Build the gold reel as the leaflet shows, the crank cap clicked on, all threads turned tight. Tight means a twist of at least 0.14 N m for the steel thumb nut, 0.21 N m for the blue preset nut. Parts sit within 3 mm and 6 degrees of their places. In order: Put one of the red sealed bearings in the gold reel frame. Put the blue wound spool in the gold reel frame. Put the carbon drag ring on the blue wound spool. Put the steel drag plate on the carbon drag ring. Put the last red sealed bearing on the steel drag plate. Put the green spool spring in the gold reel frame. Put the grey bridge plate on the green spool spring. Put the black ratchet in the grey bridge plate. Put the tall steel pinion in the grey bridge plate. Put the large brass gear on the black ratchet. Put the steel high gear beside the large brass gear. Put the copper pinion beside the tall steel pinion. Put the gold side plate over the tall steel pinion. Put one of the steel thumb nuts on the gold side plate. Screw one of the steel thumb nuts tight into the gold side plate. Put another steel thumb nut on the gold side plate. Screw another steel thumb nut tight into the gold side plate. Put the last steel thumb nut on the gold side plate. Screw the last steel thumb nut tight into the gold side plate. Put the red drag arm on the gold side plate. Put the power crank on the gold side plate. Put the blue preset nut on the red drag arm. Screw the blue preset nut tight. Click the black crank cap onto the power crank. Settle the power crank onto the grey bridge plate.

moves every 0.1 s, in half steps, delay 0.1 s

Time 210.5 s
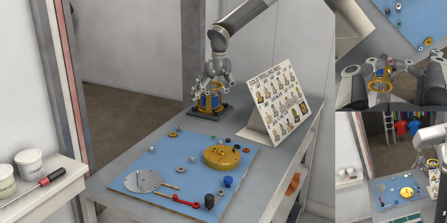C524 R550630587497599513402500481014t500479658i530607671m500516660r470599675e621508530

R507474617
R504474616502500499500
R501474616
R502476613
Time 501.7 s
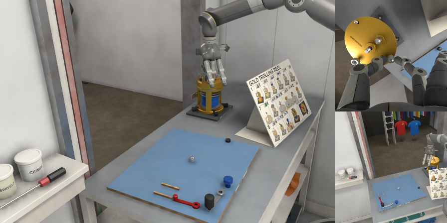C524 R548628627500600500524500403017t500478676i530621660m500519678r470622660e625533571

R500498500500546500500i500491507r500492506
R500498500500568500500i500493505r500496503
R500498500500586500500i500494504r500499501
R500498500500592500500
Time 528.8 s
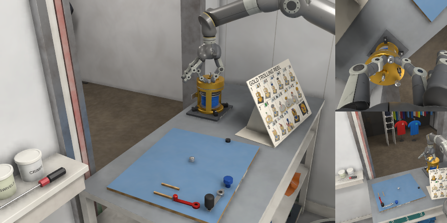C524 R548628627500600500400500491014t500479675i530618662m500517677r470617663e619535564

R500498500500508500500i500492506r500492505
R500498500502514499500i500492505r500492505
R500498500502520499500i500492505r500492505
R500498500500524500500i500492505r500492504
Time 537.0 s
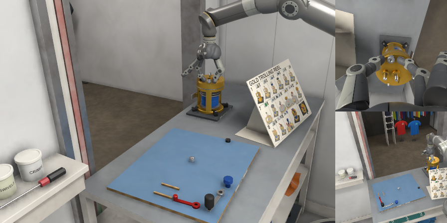C524 R548628627500600500414500552030t500472676i530623659m500526678r470625657e617536560

R501500502500484500500t500509497i500499501m500487496r500495504
R503500501500460500500t500497502i500503497m500505503r500502498
R501500502500438500500m500507503
R501500502500428500500t500495502m500507503r500504497
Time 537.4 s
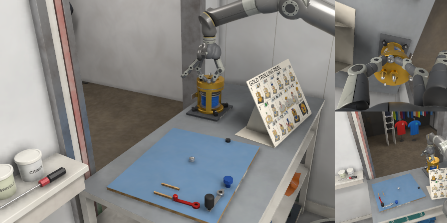C524 R548628627500600500407500537019t500477674i530622660m500519676r470621660e618535561

R500500500500432500500t500498501i500504496m500503501
R500500500500458500500m500501500
Rm500500499
hold
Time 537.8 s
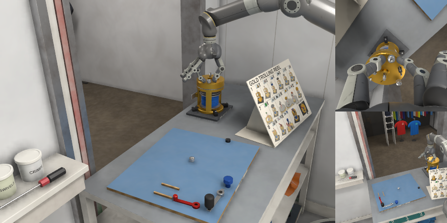C524 R548628627500600500400500492028t500473676i530622659m500525679r470625656e620534564

Rm500499500
Rt500505500i500503497m500496500
Rt500506500m500495500
Rt500506500m500495500
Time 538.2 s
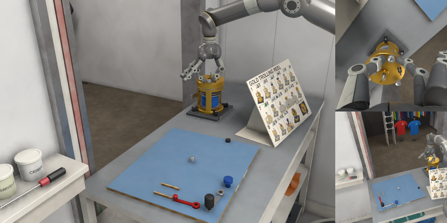C524 R548628627500600500400500491024t500475676i530622660m500523678r470625657e620534564

Rt500506500i500503497m500495500
Rt500501500m500499500
Rt500512495i500502499m500483493r500498502
Rt500522489i500498501m500466483r500494505
Rt500530484i500494505m500456474r500491508
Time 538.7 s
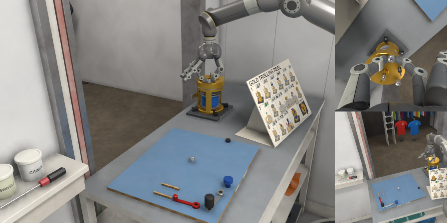C524 R548628627500600500400500492016t500480676i530621660m500519678r470624658e620534564

R500500500i500492506r500492506
R500500500500506500500t500529485i500492506r500492506
R500498500500512500500i500492506r500492506
R500498500500518500500i500492505r500492505
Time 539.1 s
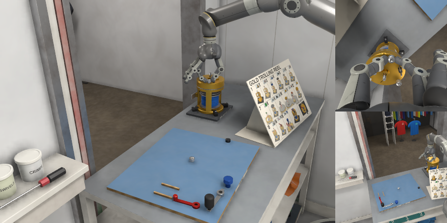C524 R548628627500600500400500495014t500481675i530613667m500518677r470613666e620534564

R500498500500522500500i500493505r500492505
R500498500500524500500
R500500500500526500500i500497502r500493504
R499500498500526500500i500502499
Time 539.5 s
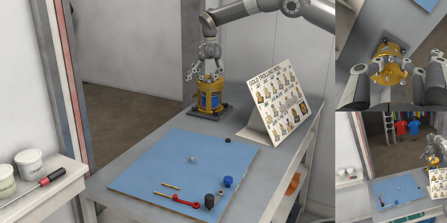C524 R548628628500600500401500511014t500481675i530606672m500518677r470605672e619535563

R498498497500526500500
R497498495500526500500t500528486i500502499r500497501
R497498495500524500500e491504489
R497498495500524500500i500500499r500497501
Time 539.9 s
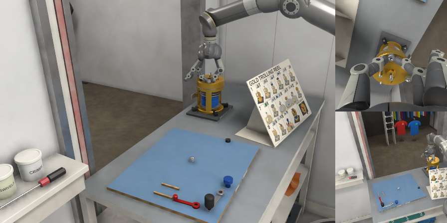C524 R548628628500600500405500530012t500481675i530608671m500517677r470599675e619535562

R496498493500526500500r500496501
R497498490498526501500
R495500487497524499500t500528486m500462477r500498501
R493500488497516499500
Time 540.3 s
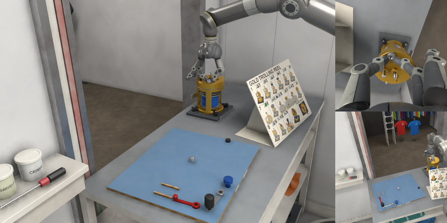C524 R549628629500600501412499548009t500482675i530602674m500515676r470594676e618535561

hold
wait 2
Rt500514494i500503498m500480491
Rt500499500i500501500m500499500
Rt500498500m500501500
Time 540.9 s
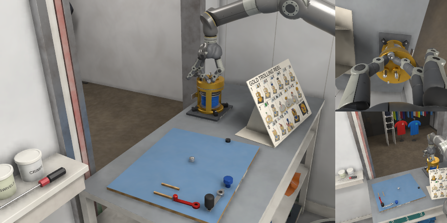C524 R549628629500600501414499552009t500482675i530601675m500514676r470594676e617535561

R492502486t500498500m500502500
Rt500498499m500503499
Rt500495499i500507496m500506499r500509496
Rt500494500i500513491m500507500r500519490
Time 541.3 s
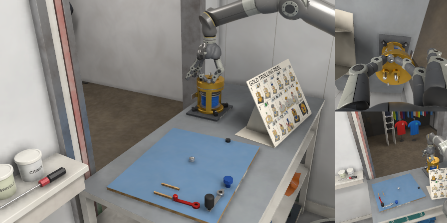C524 R548628627500600500414500552019t500477675i530603674m500519677r470595676e617535560

R503500501i500511492r500522486
Ri500510492r500518487
R501500502t500499500i500511491m500501501r500512491
Ri500510492r500507494
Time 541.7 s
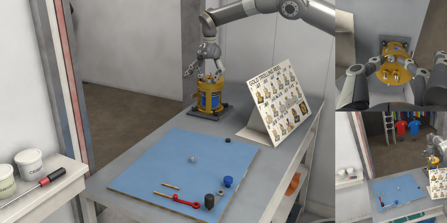C524 R548628627500600500414500552030t500472675i530616664m500525677r470619662e617536560

Rm500501501r500504497
hold
R500500500i500501499
hold
R499500498m500502501
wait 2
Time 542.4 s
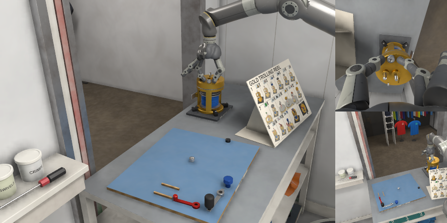C524 R548628627500600500414500552031t500472675i530624657m500526678r470624657e617536560

hold
R500500500500498500500t500501500m500496499
Rt500507498i500496503m500487496r500498502
R500500500500494500500t500513496i500493506m500478492r500494505
R500500500500484500500t500516495i500492506m500477491r500492507
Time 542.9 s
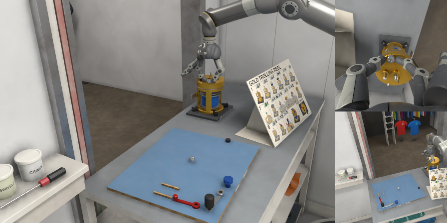C524 R548628627500600500414500550021t500475675i530622659m500519676r470623658e617536560

R502500499500460500500t500497502i500504497m500507502r500502498
R502500499500438500500t500495503m500509503r500505495
R502500499500428500500t500494503m500510503
R500500500500432500500t500497501m500504501r500505496
